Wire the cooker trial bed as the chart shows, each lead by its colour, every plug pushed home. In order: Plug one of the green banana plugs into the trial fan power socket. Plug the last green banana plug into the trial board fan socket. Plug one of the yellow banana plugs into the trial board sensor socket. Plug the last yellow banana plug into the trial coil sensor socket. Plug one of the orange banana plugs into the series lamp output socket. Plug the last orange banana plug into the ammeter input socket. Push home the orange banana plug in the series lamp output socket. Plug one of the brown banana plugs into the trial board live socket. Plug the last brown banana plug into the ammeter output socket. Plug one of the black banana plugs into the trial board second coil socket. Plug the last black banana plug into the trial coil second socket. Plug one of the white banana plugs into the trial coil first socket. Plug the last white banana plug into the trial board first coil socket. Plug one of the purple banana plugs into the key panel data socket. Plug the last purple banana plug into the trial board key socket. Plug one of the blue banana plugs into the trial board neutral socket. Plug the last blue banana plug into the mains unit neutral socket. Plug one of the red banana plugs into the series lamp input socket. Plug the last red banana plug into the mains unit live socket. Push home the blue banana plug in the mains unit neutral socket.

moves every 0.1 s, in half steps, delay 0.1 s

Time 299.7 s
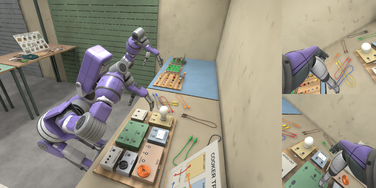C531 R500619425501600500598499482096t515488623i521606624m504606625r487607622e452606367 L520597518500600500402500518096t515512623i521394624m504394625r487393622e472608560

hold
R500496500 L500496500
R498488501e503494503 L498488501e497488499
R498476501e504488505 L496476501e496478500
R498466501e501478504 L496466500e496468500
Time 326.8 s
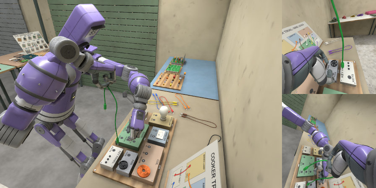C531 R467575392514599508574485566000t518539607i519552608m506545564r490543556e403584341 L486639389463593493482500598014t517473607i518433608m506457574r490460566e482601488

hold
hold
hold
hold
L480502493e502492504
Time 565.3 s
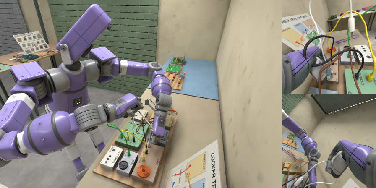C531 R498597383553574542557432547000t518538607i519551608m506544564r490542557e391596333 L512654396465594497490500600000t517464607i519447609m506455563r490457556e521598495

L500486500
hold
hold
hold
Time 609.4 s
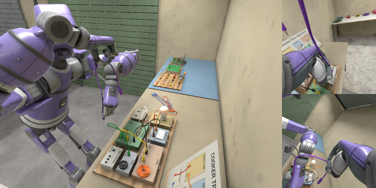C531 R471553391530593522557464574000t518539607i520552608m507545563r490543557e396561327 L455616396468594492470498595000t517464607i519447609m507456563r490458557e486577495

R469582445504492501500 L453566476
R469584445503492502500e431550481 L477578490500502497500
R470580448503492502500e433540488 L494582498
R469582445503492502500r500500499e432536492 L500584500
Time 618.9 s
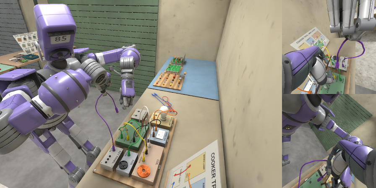C531 R459594413514596524485478596000t518539607i520552608m507545563r490543557e410575329 L476615415479597492470501595014t517473606i517433608m506456574r490459566e482575516

L467504484501508496500
L467504490
L481504495
L494502498
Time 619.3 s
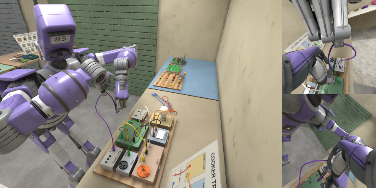C531 R459594413514596524485478596000t518539607i520552608m507545563r490543557e410575329 L469616412481598494475501597014t518473606i517433608m506456574r490459566e483574513

L500500500
hold
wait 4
L503502502t500495500i501505500
L506502502
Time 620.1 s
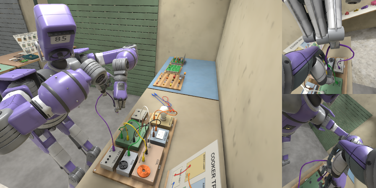C531 R459594413514596524485478596000t518539607i520552608m507545563r490543557e410575329 L469616412481598493474502597014t517473606i517433608m506456574r490459566e483574513

L504502501i501505500
Li500505500
Lt500499500i500505500
Lt500498500i500505500
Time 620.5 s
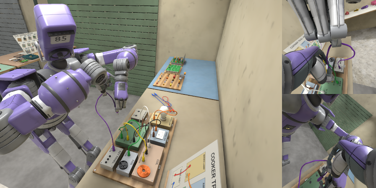C531 R459594413514596524485478596000t518539607i520552608m507545563r490543557e410575329 L470617412481598493474502597006t518468606i518439608m506456574r490459566e483574513

Lt500497500i501506500
Lt500497500i501506500
Lt500497500i501506499
Lt500500499i500502498
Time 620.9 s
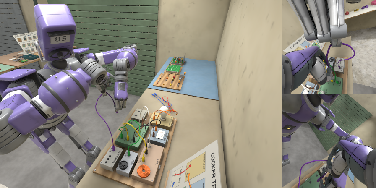C531 R459594413514596524485478596000t518539607i520552608m507545563r490543557e410575329 L470617412481598493474502597001t517466607i519444609m506456574r490459566e483574513

Lt501496498i501504497m500500499r500500499
Lt501496498i501504498m500500497r500500497
Lt500500501i500501501m500500501r500500501
Lt500499499i500501499m500500501r500500501
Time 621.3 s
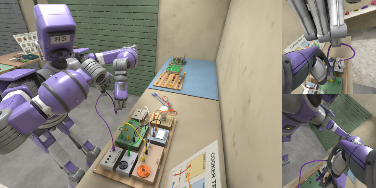C531 R459594413514596524485478596000t518539607i520552608m507545563r490543557e410575329 L470617412481598493474502597000t518464606i520448607m506456573r490459565e483574513

Lt500495497i500504497m500500499r500500499
Lt501491495i501507495m500500497r500500497
Lm500500497
Lt501491496i502508496m500500497r500500497
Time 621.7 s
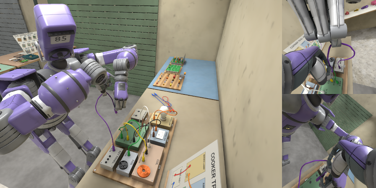C531 R459594413514596524485478596000t518539607i520552608m507545563r490543557e410575329 L470617412481598493474502597000t518464606i519448607m506456572r490459564e483574513

Lm500500497r500500497
Lt501492496i502507496r500500498
Lt500497498i500502498m500500501r500500501
Lt500500499i499500499m500500502r500500502
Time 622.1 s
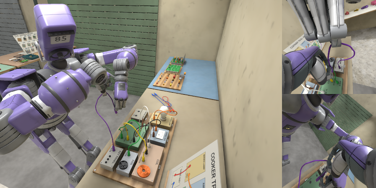C531 R459594413514596524485478596000t518539607i520552608m507545563r490543557e410575329 L470617412481598493474502597000t518464606i522448608m506456568r490459560e483574513

Lt500502500i497498500
Lt500503500i499497500
Lt500505500i499493500m500500501r500500501
Lt500509501i498488500m500500502r500500502
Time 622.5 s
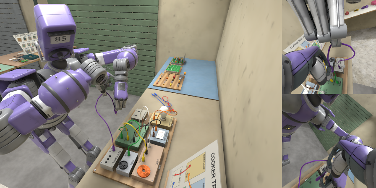C531 R459594413514596524485478596000t518539607i520552608m507545563r490543557e410575329 L470617412481598493474502597000t517466606i519446607m506456570r490459562e483574513

Lt500508502i499488501m500500502r500500503
Lt500504501i499492501m500500502
Lt500501500m500500502
Lm500500502r500500501
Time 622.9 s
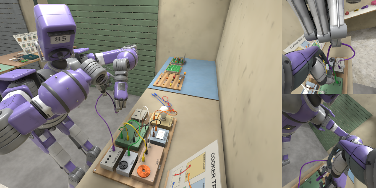C531 R459594413514596524485478596000t518539607i520552608m507545563r490543557e410575329 L470617412481598493474502597014t517473607i518434608m506456572r490459565e483574513

hold
hold
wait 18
L499502502t500496500i500504500
L496506502t500495500i500505500
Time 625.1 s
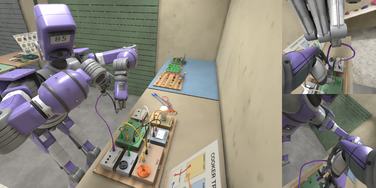C531 R459594413514596524485478596000t518539607i520552608m507545563r490543557e410575329 L470617412481598493474502597014t517473607i517433608m506456574r490459566e483574513

Li500505500
Li501505500
Lt500499500i501505500
Lt500498500i501505500
